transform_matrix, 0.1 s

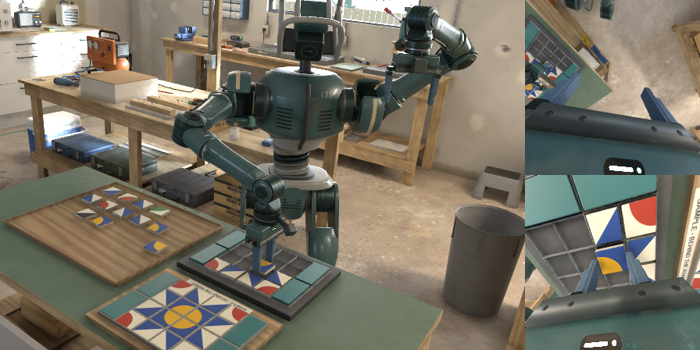R 536 -132 51, 0 0 -100, 79 -61 0, 47. L 349 242 458, 1 0 -100, 0 100 0, 110. Base. Camera 1681 -238 750, -93 7 -37, 5 100 7
right matrix: 0.613 0.790 0.000 0.536 0.790 -0.613 0.000 -0.132 0.000 0.000 -1.000 0.051; gripper: 0.047
left matrix: -1.000 -0.001 0.014 0.349 -0.001 1.000 0.002 0.242 -0.014 0.002 -1.000 0.458; gripper: 0.110
base: 0.000 0.000 0.000

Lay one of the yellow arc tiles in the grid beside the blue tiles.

right matrix: 0.616 0.788 0.000 0.535 0.788 -0.616 0.000 -0.133 0.000 0.000 -1.000 0.049; gripper: 0.042
left matrix: -1.000 -0.001 0.014 0.349 -0.001 1.000 0.001 0.241 -0.014 0.001 -1.000 0.458
